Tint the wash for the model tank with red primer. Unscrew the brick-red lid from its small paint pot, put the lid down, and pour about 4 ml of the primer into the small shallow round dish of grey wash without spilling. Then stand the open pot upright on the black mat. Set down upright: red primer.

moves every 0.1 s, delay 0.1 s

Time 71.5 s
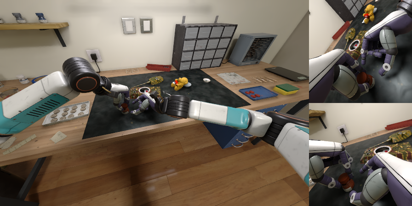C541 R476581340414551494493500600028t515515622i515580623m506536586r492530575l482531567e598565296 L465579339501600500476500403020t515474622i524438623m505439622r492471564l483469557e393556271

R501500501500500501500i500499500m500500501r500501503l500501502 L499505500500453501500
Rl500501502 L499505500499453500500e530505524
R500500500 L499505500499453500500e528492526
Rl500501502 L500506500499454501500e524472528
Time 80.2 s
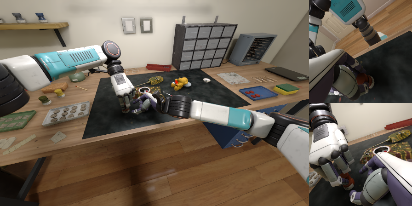C541 R477581340414550494493500600027t515516622i515579623m506536587r492532578l482532571e598565296 L465578339500600500443500582020t515472622i523438623m506435622r492471571l484470561e413527292

L500507500500470500500t504471487i498514495m499516493r500501496l500500498e475501486
L500507500499460500500r500501496l500500498e468499480
L500506500499453500500i498513496r500500496e462499473
L499506501500449500500e461497469
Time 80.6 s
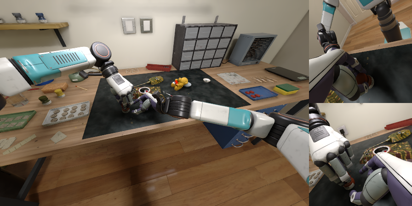C541 R477581340414550494493500600027t515516622i515579623m506536587r492532578l482532571e598566296 L465578339500600500411500545019t515472621i524439622m506435622r492472567l483470558e401526284

L499506501500449500500e466492470
L499506500500452500500t503472488r500500497e473486473
L499506500499455500500e482479479
L499506499499459499500e489472483
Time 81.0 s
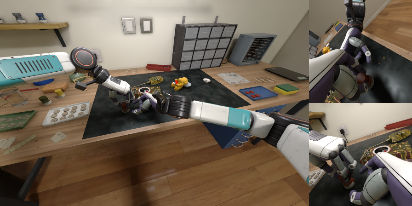C541 R477581340414550494493500600027t515516622i515579623m506536587r492532578l482532571e598565296 L465578340499600501403499474019t515471621i524439622m506435622r492472565l483469557e390519273

L499506499500464499500
L499506499500467500500
L499506499499468500500
Re500500501 L499507498499468500500e501500501
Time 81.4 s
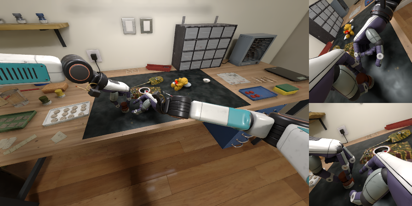C541 R477582340414550494493500600027t515516622i515579623m506536587r492532578l482532571e598566296 L465578340500600501430501428019t515471621i524439622m506435622r492472564l483469557e389508270

L499507499499468500500e499515504
L498506500499465500500e503513508
L498506499499459500500e513505515
L499506499499453500500e521501522
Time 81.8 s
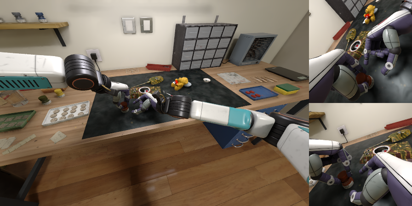C541 R477581340414550494493500600027t515516622i515579623m506536587r492532578l482532571e599565296 L465577340500600500473500404019t515471621i524439622m506435622r492472564l483469557e391510273

L499507499499450500500e528499527
L499506499499449500500e536498530
L499506498500449501500e539500530
L499506498499449501500e539504528
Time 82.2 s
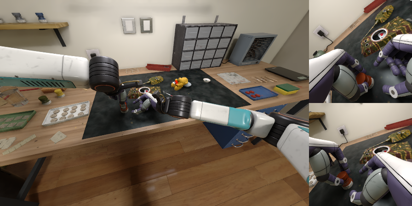C541 R477581340414550494493500600027t515516622i515579623m506536587r492532578l482532571e598565296 L464577340501600500545500411019t514471621i524439622m506435622r492472564l483469557e404509284

R497501500500500498500 L499506498499449500500e538508525
R495501500500500496500 L499507498499450500500e538503521
R491501500501500494500 L500506498499456500500t505472489i497514496e536491515
R489502500501500492500 L500506498499464501500e532486510
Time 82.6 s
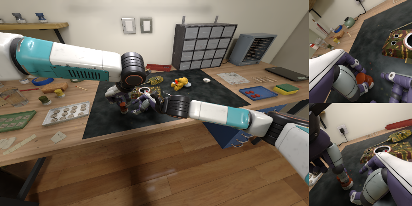C541 R475582340416554494493500600027t515516622i515579623m506536587r492532578l482532571e596565299 L464578340501600501593500464019t514471621i524439622m506435622r492472564l483469557e420508293

R487503500500500490500 L500506498499473500500e523493507
R485503500500500489500 L500505498499482500500e513501505
R484503500501500491500 L500504499499490500500e507502503
R485504500501500494500 L500502499e502501501
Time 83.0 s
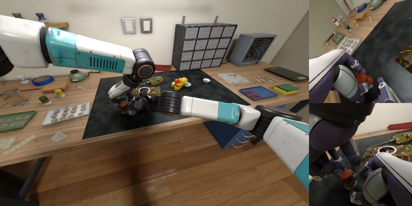C541 R470583340424565495493500600027t515516622i515579623m506536587r492532578l482532571e587563305 L464577339500600500600500499019t516472621i524439623m506436622r492472564l483469557e426505294

R489502500500500497500
R492502499 L500502499
R496500499
Lt502471488
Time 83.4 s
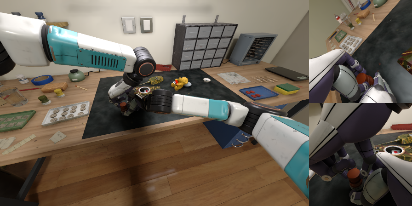C541 R466584339427568495493500600027t515516622i515579623m506536587r492532578l482532571e583564307 L464577339500600500600500500019t516472621i524439623m506436622r492472564l483469557e426505294

hold
hold
hold
hold
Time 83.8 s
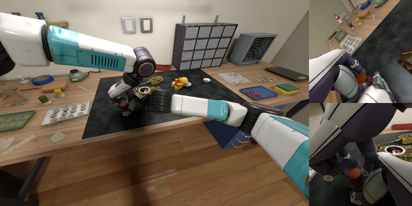C541 R465584339427568495493500600027t515516622i515579623m506536587r492532578l482532571e583564307 L464577339500600500600500500019t516472621i524439623m505436622r492472564l483469557e426505294

Ri500503500 Lt501473490i497513496m500514495
Rt500504500i500499500 Lt500478493i497510497m500511496
Lt500482494i498509497m500510496
Ri500499500 Lt500488497i499505499m500507498r500500498l500499499
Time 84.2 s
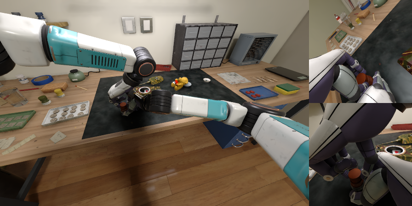C541 R465584339427568495493500600026t515517622i515579623m506536587r492532578l482532571e583564307 L464577339500600500600500500020t515472622i523439623m506435622r492472564l483469557e426505294

Ri500499500 Lt500490497i500504499m501506498
Rt500501500
Li499505499m500506498l501500501
Rt500503500
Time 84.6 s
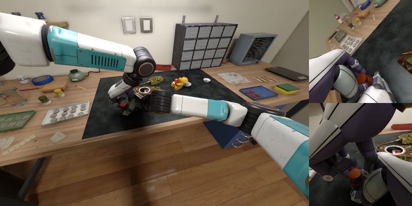C541 R465584339427568495493500600023t515520622i515578623m506536587r492532578l482532571e583564307 L464577339500600500600500501021t515473622i524438623m507435622r492472563l483469555e426505294

hold
Rt500504500
Rt500499500i500503500
Rt500503499i500499500m500500499r500499499l501500499
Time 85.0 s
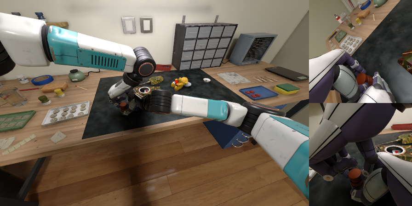C541 R465584339427568495493500600021t515522622i515578623m506536587r492532578l482532571e583564307 L464577339500600500600500501021t515473622i524438623m506435622r493472563l483469556e426505294

Rt500508498i500494500m500499496r500499496l501499497
Rt501512497i501489499m500498496l502499496
Rm500498496r500499496l502499496
Rt501515497i501489498m501498496r500499496l502500496
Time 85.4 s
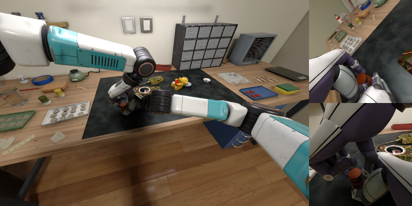C541 R465584339427568494493500600013t515525621i516571623m506535583r492531575l483531567e583564307 L464577339500600500600500501021t515473622i524438623m506435622r493472563l483469556e426505294

Rm501499496r500499496l501499496
Rm500499496r500499496l501499496
Rm500499496r500499496l501499496 L501503499500499500500
Rm500499496r500499496 L500502499500483500500e509501503
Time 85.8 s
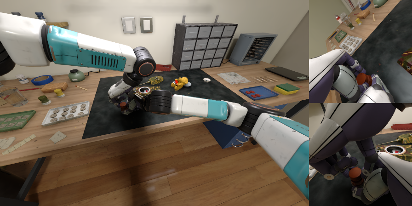C541 R465584339427568494493500600010t515527621i516569622m507533578r492529571l484530562e583564307 L464577339500600500600500501021t515473622i524438623m506435622r493472563l483469556e427505294

Rm500499496r500499496l500500498 L499501499499464499500e518499505
Rm500499496r500499496 L500498499499469500500e519492503
L500493499500487500500
R500500500m500500497r500500496l500501499 L500487499t499491498i499503499m500505498e503488497
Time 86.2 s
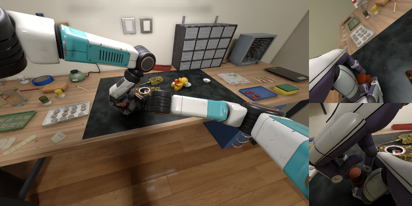C541 R465585339427568494493500600009t515527621i516569622m507532573r492528567l483530559e583564306 L464576339500600500593500537022t515473622i524438623m506435622r493472563l483469556e433503295

L498482499500502500500t500492499i500502500l500500501
Rt501508498i500495499m500501498l500501499 L495486499500509500500r499499500l500500502
Rt501504499i500498500m500501500r499501498l501501501 L491496499500517500500
Rt500504499m500500502r499501500l501500503 L487502499500523500500m500504499
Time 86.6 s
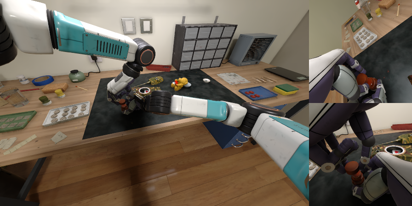C541 R465585340427568495493500600009t515529621i516572622m507533571r492528565l483531557e583564306 L462571339500600500596500528022t514474622i524438623m506435622r492471564l483469556e430499293

Rm500500504r499501501l501500504 L485505499500527500500
Rm500500504r500501502 L482506499500530500500t501490497i499503499m500505498
L481506498500533500500t501489497i499504499m500507498
L480507498500534500500t501488497l501500500
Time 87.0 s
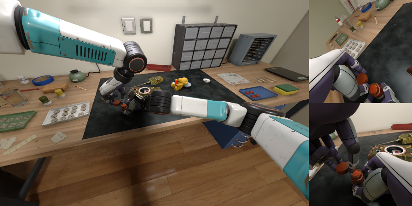C541 R465585340427568495493500600009t515529621i516573623m507533575r492529568l483531560e583564306 L455574339500600500599500486022t514473622i524438623m506435623r492471564l483469557e418497288

L480508498500535500500t501489497i499505499
Rm500501501l500500502 L481507498500533500500m500507497r500500498
L483506498501530500500
L485507499501527500500
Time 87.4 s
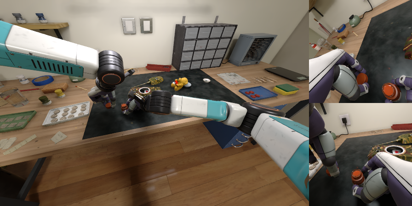C541 R465585340427568495493500600009t515529621i516573623m507533575r492530568l483531560e583564306 L448577338500600500583500444022t515473622i524438623m506435623r492471564l483469557e406497281

L487508499500523500500e475505480
L489512499500518500500e482505485
L492515499500513500500
L495513499500509500500t501491497i499504499m500506498
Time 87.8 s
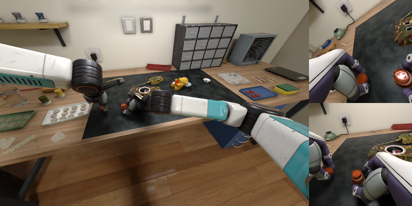C541 R465585339427568495493500600009t515529621i516573623m507533576r492530568l483531561e583564306 L441581338500600500556500417021t515473622i524438623m506435622r492471564l483469556e394500271

L497510499500505500500t501493498i499503499m500505498e493513498
L498506500500502500500
Lt501492498l501500501
Lt500490497
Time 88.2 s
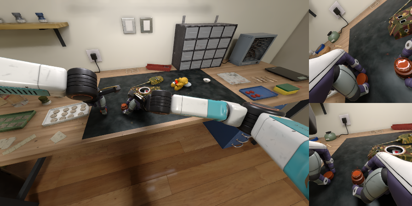C541 R465585339427568495493500600009t515529621i516573623m507533576r492530568l483531561e583564307 L440584338500600500550500413022t515474622i524438622m506435622r492471564l483469556e392503270

Lt500489497i499504499m499506498
L500500500500500500500t501488497
hold
Lt500488497
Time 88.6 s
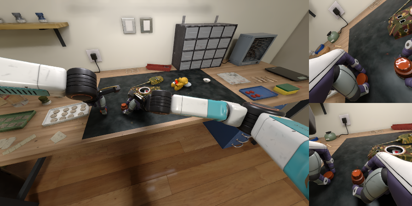C541 R465585339427568495493500600009t515529621i516573623m507533576r492530568l483531561e583564307 L440584338500600500550500413022t515473622i523438622m505435622r492471564l483469556e391503270

hold
Lt500489497
Lt500495499i500502500m500503499r500500499
Rt501505499 L500501500t501500500i500499500m500499500r500500501l499500500
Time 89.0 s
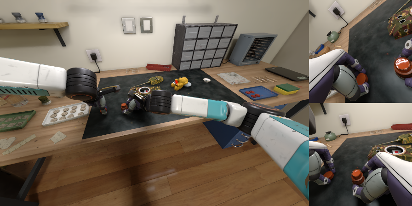C541 R465584339427568495493500600009t515529621i516573623m507533576r492530568l483531561e583564307 L440584338500600500550500413022t515473622i523438622m505435622r492471564l483469556e392503270

L500502500t500501500r499500500l499500500
Lt500501500r500500499l501500500
Rm500500499l501501500 Lt500501500i500499500m500499500r500500499l501500500
Lt500502500i500498500
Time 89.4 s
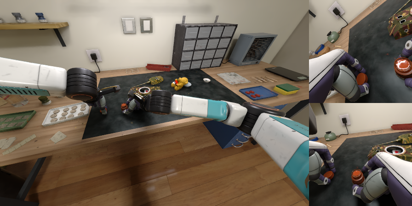C541 R465585339427568495493500600009t516529621i516573623m507533576r492530568l483531561e583564307 L440584338500600500550500413024t515474622i523436623m505433623r492471564l482469556e392503270

Lt500506500i500493500m500494500r500500501l500500502
Lt500511500i500489500m500489500r500500503l500500508
Lt500516501i500487501m501484500r499499510l500501508
L500501499t500516501i500491500m501485500l500500506
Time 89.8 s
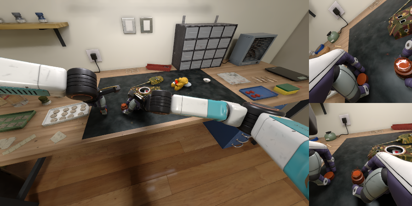C541 R465585339427568495493500600009t516529621i516573623m507533575r492530568l483531561e583564307 L440584338500600500550500413037t515479621i524427623m505426622r492471567l482469560e392503270

Lt500514501i500495500m501490500r499499504l500500505
Lm501500500r500499503l500500504
Lm500505500r500499503l500500504
Lr500499503l500499502
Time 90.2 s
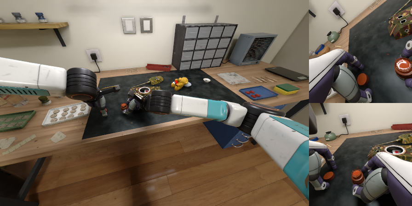C541 R465585339427568495493500600009t516529621i516573623m507533575r492530568l483531561e583564307 L440584338500600500550500413056t515489622i524420623m507416622r492470575l482470567e391503270

Lt500505500r500499502l500499502
Lt500504500l500499502
Lt500503500l500499503
Lt500502500l500499502
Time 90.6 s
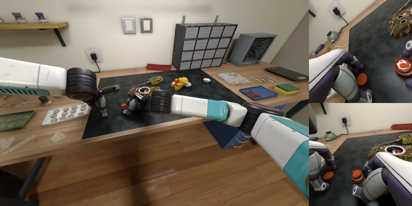C541 R465585339427568495493500600009t516529621i516573623m507533575r492530568l483531561e583564307 L440584338500600500550500413055t515490622i524420623m506419622r492469577l482469569e391503270

Lt500501499
Lt500499499
hold
Lt500502501
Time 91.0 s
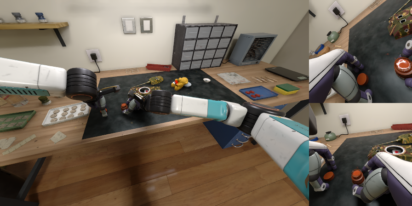C541 R465585339427568495493500600009t516529621i516573623m507533575r492530568l483531561e583564307 L440584338500600500550500413054t515489621i524420623m506419622r492469578l482468570e392503270

Lt500500502
hold
Lt500498501
Li500501500m500501500
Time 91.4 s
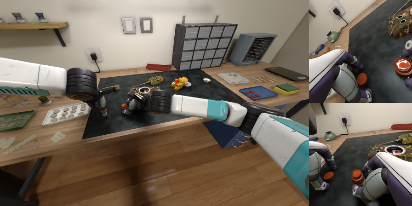C541 R465585339427568495493500600009t516529621i516573623m507533575r492530568l483531561e583564307 L440584338500600500550500413053t515487622i524420623m506420622r492469578l482468570e391503270

Lt500493499i500504500m500504500r500501498l501500499
Lt500488498i500506499m500507499r500501496l502501496
Lt500498500i500498500m500499501r499500500l500500501
Li500496500r500500501l500499502
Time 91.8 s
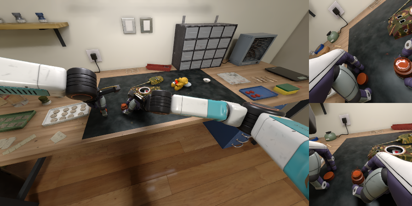C541 R465585339427568495493500600009t516529621i516573623m507533575r492530568l483531561e583564307 L440584338500600500550500413043t515483621i524425623m506425622r492469576l482469568e391503270

Ll500499502
Lt500502501m500496500l500499501
Lt499503501
hold
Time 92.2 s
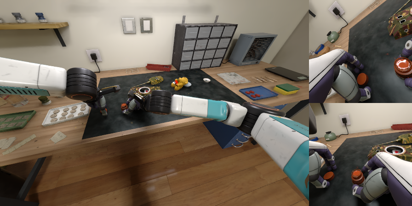C541 R465585339427568495493500600009t516529621i516573623m507533575r492530568l483531561e583564307 L440584338500600500550500413048t515483622i524420623m506420623r492469578l482468570e391503270

hold
Lt499503500m500501500
Rt499504499i500495499l501500501 Lt499504500
Rt499505499i500493500r500500498 L500501499
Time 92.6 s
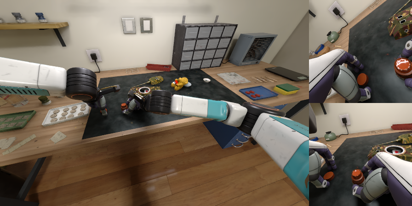C541 R465585339427568495493500600009t516529621i516573623m507533575r492530568l483531561e583564307 L440584338500600500550500413049t515484622i524420623m506419623r492469578l481468570e391503270

R500499500t500506498m500499498r500500497l501500499 L500496499
R500497500t501508498i501492499m500499497r500500496l501500498 L500490499
R502494500t501511498i501489499m500499497 L499481499t500501500
R504490501m500500497r499499497l501500499 L497475498502501501500t500498500
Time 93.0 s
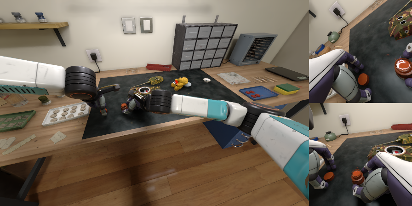C541 R465584339427568494493501600008t515529621i515572623m507533573r492530566l483531559e583563307 L440582337500600500550500413052t514487622i524420623m506420623r492469578l481468570e391502269

R509487502501501500500 L489473494506504502500e488489479
R514486503500502500500 L481474489509507503500
R522488503500503500500t501513496i501489498r500500498 L475479486511509504500
R530490504500503500500 L474484485511510505500e469520458
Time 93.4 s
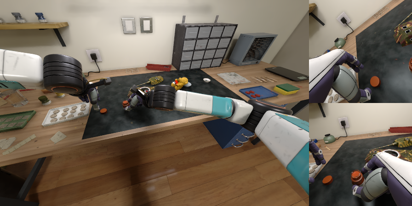C541 R470579341427568496495500600008t515529622i515571623m507533571r492529565l483531558e589560306 L434570335497599510543511410050t515485622i524420623m506420623r492469578l481468570e383500256

R537493505500504499500 L475486486511509505500e472524458
R542494505500505499500 L477488487510508504500e477523459
R547496505500505500500 L482489490509507504500e481523464
R550497507500505500500 L486492492507505503500
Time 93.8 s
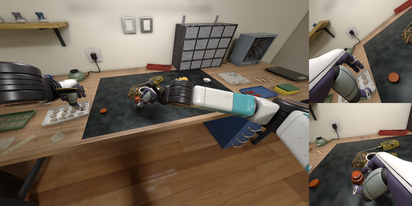C541 R487576343427569501502500600008t515529622i515571623m507533571r492529564l483531558e604554297 L423564329492596526530527409050t515485622i524420623m506420623r492469578l481468570e372510239

R550497509500506500500 L490495494505503502500
R550498510500506500500 L493497496503502501500
R549498512500505500500
R549498514500505500500
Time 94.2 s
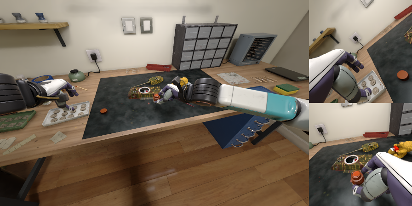C541 R509575347428569507510500599008t515529622i515571623m507533571r492529564l483531558e618546284 L419563328491594533525534409050t515485622i524420623m506420623r492469578l481468570e370514232

R548499516500506500500
R548499517500506500500
R547499518500506500500
R548499519500506499500
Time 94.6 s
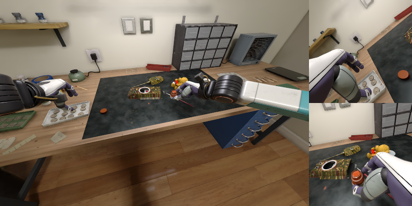C541 R530575355428568513519500598008t515529622i515571623m507533571r492529564l483531558e626538273 L419563328491594533525534409050t515485622i524420623m506420623r492469578l481468570e370513232

R547500519500505499500
R547500519500505500500
R547500519500506500500
R547500520500506500500
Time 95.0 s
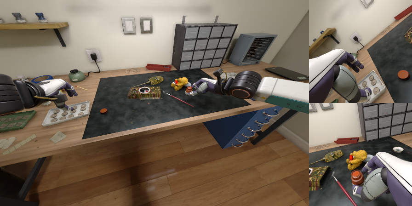C541 R548575363430569518525500597008t515529622i515571623m507533571r492529564l483531558e629534268 L419563328491594533525534409050t515485622i524420623m506420623r492469578l481468570e370513232

R545500522500506500500
R544501524500506500500
R542502527500506499500
R540502530500506499500
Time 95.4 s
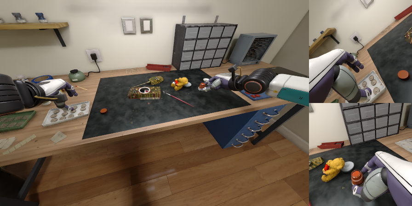C541 R570575374432569525535500594008t515529622i515571623m507533571r492529564l483531558e630533266 L419563328491594533525534409050t515485622i524420623m506420623r492469578l481468570e370513232

R538503533500506500500t501514496i501488498l501500500
R536504534501506500500t501513497i501489499e492508518
R532505533501506499500t501513496i501488498
R529503531500505499500t501514496i502484498
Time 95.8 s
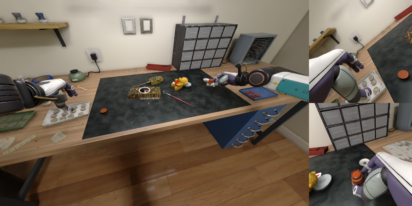C541 R586577389434569531542500591007t515531622i515572623m507533570r492529564l483531557e626537273 L419563328491594533525534409050t515485622i524420623m506420623r492469578l481468570e370513232

R525504527500504500500t501516495i502482497
R521503523500504500500t502518494i503480496
R517503518500504499500t502520493i503479496m500500499
R513501515t502523491i503477495
